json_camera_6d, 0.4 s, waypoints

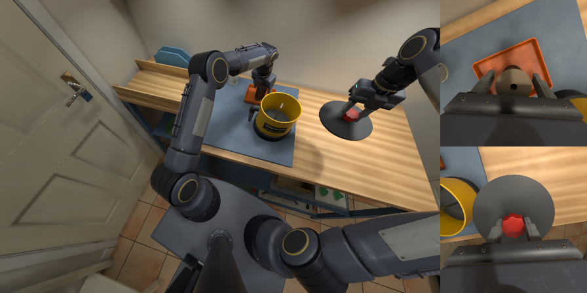R 451 -108 512, 0 46 89, 92 34 -18, 43. L 228 -310 795, 21 26 94, 70 63 -33, 80. Base. Camera 634, 0 -46 -89
{"right": {"position": [0.451, -0.108, 0.512], "rotation": [0.382, -0.820, 0.427, 0.924, 0.336, -0.181], "gripper": 0.043}, "left": {"position": [0.228, -0.310, 0.795], "rotation": [0.684, -0.728, 0.049, 0.699, 0.634, -0.331], "gripper": 0.080}, "base": [0.000, 0.000, 0.000]}

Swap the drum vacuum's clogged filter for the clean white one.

{"right": {"position": [0.450, -0.108, 0.511], "rotation": [0.382, -0.820, 0.427, 0.924, 0.336, -0.180], "gripper": 0.030}, "left": {"position": [0.220, -0.331, 0.744], "rotation": [0.681, -0.731, 0.037, 0.699, 0.634, -0.330], "gripper": 0.080}, "base": [0.000, 0.000, 0.000]}
